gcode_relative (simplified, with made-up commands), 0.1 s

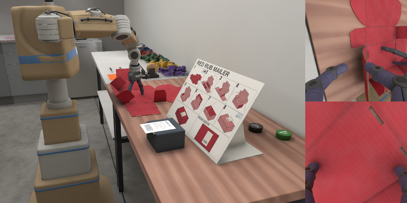R 405 -31 15, 1 1 -100, -72 -69 -1, 126, tips 0 -73 146, 0 76 145. L 485 262 123, 6 -60 -80, -7 -80 60, 28, tips 0 23 146, 0 -22 147. Base. Camera 95 -1381 502, 27 90 -35, 96 -29 0

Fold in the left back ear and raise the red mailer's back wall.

T1 G91 G1 X0.0 Y0.0 Z0.0 A0.0 B0.0 C0.0 S117.9
T2 G91 G1 X14.9 Y-9.2 Z-10.3 A1.8 B-0.1 C0.1 S28.1
